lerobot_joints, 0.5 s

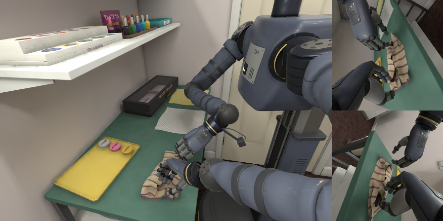R joints 45 0 -98 112 -6 -101 37, 348 107 524, 46 -35 -81, 61 79 1, 26, tips 15 26 124, 21 68 125, 4 67 125, -12 68 122, -28 70 109. L joints 76 81 -120 127 8 -13 8, 410 256 527, 58 8 -81, -16 99 -2, 26, tips 15 -26 125, 21 -67 126, 4 -67 125, -13 -68 122, -27 -69 110. Torso joints 730. Base. Camera 368 624 1021, 8 -86 -50, -100 -6 -6
{"right_j1.pos": 44.7, "right_j2.pos": 0.4, "right_j3.pos": -98.3, "right_j4.pos": 111.9, "right_j5.pos": -5.9, "right_j6.pos": -100.9, "right_j7.pos": 37.3, "right_grip.pos": 27, "right_thumb_x.pos": 15.1, "right_thumb_y.pos": 26.2, "right_thumb_z.pos": 124.2, "right_index_x.pos": 21.0, "right_index_y.pos": 67.8, "right_index_z.pos": 125.4, "right_middle_x.pos": 4.1, "right_middle_y.pos": 67.4, "right_middle_z.pos": 125.3, "right_ring_x.pos": -12.4, "right_ring_y.pos": 68.1, "right_ring_z.pos": 121.7, "right_little_x.pos": -27.9, "right_little_y.pos": 69.9, "right_little_z.pos": 109.3, "left_j1.pos": 76.4, "left_j2.pos": 81.3, "left_j3.pos": -120.2, "left_j4.pos": 127.3, "left_j5.pos": 8.1, "left_j6.pos": -12.7, "left_j7.pos": 7.7, "left_grip.pos": 27, "left_thumb_x.pos": 14.7, "left_thumb_y.pos": -26.4, "left_thumb_z.pos": 124.6, "left_index_x.pos": 20.9, "left_index_y.pos": -67.1, "left_index_z.pos": 125.6, "left_middle_x.pos": 4.2, "left_middle_y.pos": -67.0, "left_middle_z.pos": 125.4, "left_ring_x.pos": -12.8, "left_ring_y.pos": -68.0, "left_ring_z.pos": 121.7, "left_little_x.pos": -27.4, "left_little_y.pos": -69.3, "left_little_z.pos": 109.6, "t1.pos": 729.6, "forward.pos": 0.0, "left.pos": 0.0, "turn_left.pos": 0.0}

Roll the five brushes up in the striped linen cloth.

{"right_j1.pos": 39.7, "right_j2.pos": 4.1, "right_j3.pos": -90.9, "right_j4.pos": 116.6, "right_j5.pos": -4.5, "right_j6.pos": -100.9, "right_j7.pos": 46.3, "right_grip.pos": 28, "right_thumb_x.pos": 14.7, "right_thumb_y.pos": 25.6, "right_thumb_z.pos": 124.5, "right_index_x.pos": 21.0, "right_index_y.pos": 67.7, "right_index_z.pos": 125.4, "right_middle_x.pos": 4.2, "right_middle_y.pos": 67.9, "right_middle_z.pos": 125.5, "right_ring_x.pos": -12.7, "right_ring_y.pos": 67.4, "right_ring_z.pos": 121.7, "right_little_x.pos": -27.8, "right_little_y.pos": 70.0, "right_little_z.pos": 109.3, "left_j1.pos": 85.7, "left_j2.pos": 81.8, "left_j3.pos": -125.4, "left_j4.pos": 127.9, "left_j5.pos": 41.5, "left_j6.pos": -16.5, "left_j7.pos": -5.1, "left_grip.pos": 26, "left_thumb_x.pos": 14.8, "left_thumb_y.pos": -26.3, "left_thumb_z.pos": 124.6, "left_index_x.pos": 20.9, "left_index_y.pos": -67.3, "left_index_z.pos": 125.6, "left_middle_x.pos": 4.2, "left_middle_y.pos": -67.1, "left_middle_z.pos": 125.5, "left_ring_x.pos": -12.7, "left_ring_y.pos": -67.2, "left_ring_z.pos": 121.7, "left_little_x.pos": -27.4, "left_little_y.pos": -69.3, "left_little_z.pos": 109.6, "t1.pos": 728.9, "forward.pos": 0.0, "left.pos": 0.0, "turn_left.pos": 0.0}
